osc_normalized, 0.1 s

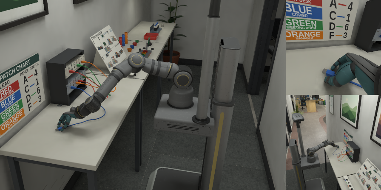R 618 331 12, 41 50 -76, 77 -64 0, 15, tips 13 20 105, 13 59 105, 5 37 62. Base. Camera -33 1437 797, 19 -88 -44, -98 -22 2

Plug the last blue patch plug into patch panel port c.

[0.000, 0.000, 0.000, 0.000, 0.000, 0.000, 0.75, 0.002, 0.019, 0.000, 0.001, -0.019, 0.000, 0.000, 0.000, 0.000, 0.000, 0.000, 0.000]
